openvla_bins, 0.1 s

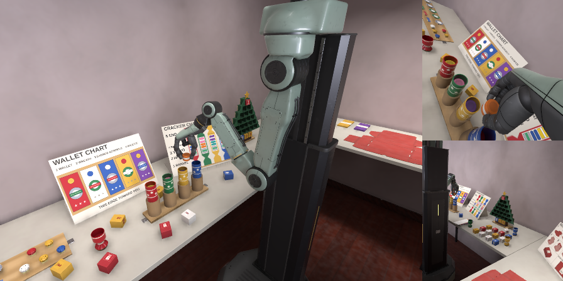R -118 71 1051, 1 91 41, -96 -11 25, 30, tips 19 31 149, 31 80 150, 8 80 150, -14 52 67. Base. Camera 727, -2 -91 -42

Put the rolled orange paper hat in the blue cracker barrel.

137 129 135 129 129 129 34 128 128 128 128 128 128 128 128 128 128 128 128 128 128 128
